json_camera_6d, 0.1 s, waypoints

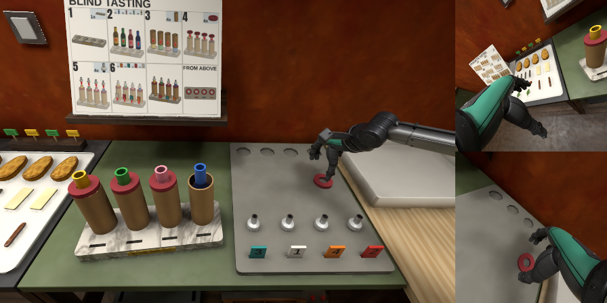R 279 43 668, -5 78 62, -11 -62 78, 74, tips 14 2 124, 24 91 125, 7 91 125, -10 40 65, -22 39 60. L -496 133 281, -3 78 62, 37 59 -72, 96, tips 15 12 123, 21 -106 124, 4 -106 125, -13 -107 122, -28 -104 102. Base. Head -22 33. Camera 538, 4 -78 -62
{"right": {"position": [0.279, 0.043, 0.668], "rotation": [-0.993, 0.028, -0.119, -0.110, -0.620, 0.777], "gripper": 0.074, "thumb": [0.014, 0.002, 0.124], "index": [0.024, 0.091, 0.125], "middle": [0.007, 0.091, 0.125], "ring": [-0.010, 0.040, 0.065], "little": [-0.022, 0.039, 0.060]}, "left": {"position": [-0.496, 0.133, 0.281], "rotation": [0.930, -0.202, 0.306, 0.365, 0.588, -0.721], "gripper": 0.096, "thumb": [0.015, 0.012, 0.123], "index": [0.021, -0.106, 0.124], "middle": [0.004, -0.106, 0.125], "ring": [-0.013, -0.107, 0.122], "little": [-0.028, -0.104, 0.102]}, "base": [0.000, 0.000, 0.000], "head": [-0.376, 0.580]}

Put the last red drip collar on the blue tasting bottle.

{"right": {"position": [0.311, 0.065, 0.701], "rotation": [-0.993, 0.041, -0.114, -0.115, -0.617, 0.779], "gripper": 0.074, "thumb": [0.014, 0.002, 0.124], "index": [0.024, 0.091, 0.125], "middle": [0.007, 0.092, 0.125], "ring": [-0.010, 0.040, 0.066], "little": [-0.021, 0.039, 0.059]}, "left": {"position": [-0.496, 0.133, 0.282], "rotation": [0.930, -0.201, 0.307, 0.366, 0.587, -0.722], "gripper": 0.096, "thumb": [0.015, 0.012, 0.123], "index": [0.021, -0.106, 0.124], "middle": [0.004, -0.106, 0.125], "ring": [-0.013, -0.107, 0.122], "little": [-0.028, -0.104, 0.102]}, "base": [0.000, 0.000, 0.000], "head": [-0.374, 0.578]}
